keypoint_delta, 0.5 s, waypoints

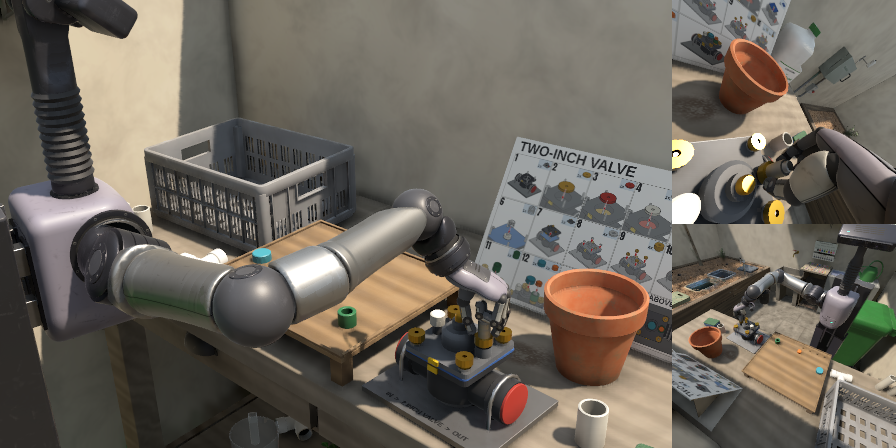R 187 620 964, -1 100 1, 97 1 -25, 10, tips 12 23 104, 13 55 106, 5 37 56, -8 34 50. Base. Camera 768, -2 42 91, 100 4 0

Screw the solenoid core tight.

R499500500509500488495499512t501505499i501493499m500500506r500500505 B500500500
